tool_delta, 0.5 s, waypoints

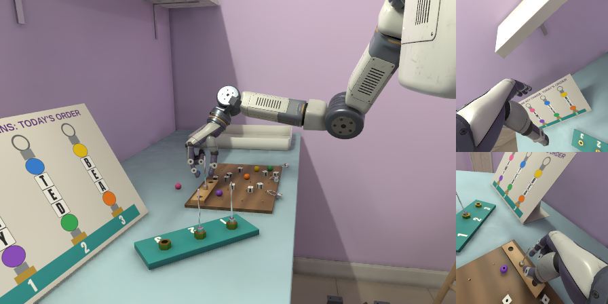R -72 300 912, 10 94 -33, -95 0 -30, 12, tips 15 27 125, 15 66 126, 7 43 74, -10 40 66, -21 39 59. L -214 -132 642, 0 100 0, 98 0 -21, 96, tips 15 12 123, 21 -106 124, 4 -106 125, -13 -107 122, -28 -104 102. Camera 364, 0 26 97, 100 2 0

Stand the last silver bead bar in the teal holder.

R503499526501500498501t500500500i500500500m500500500r500501500l500500500 L500499500
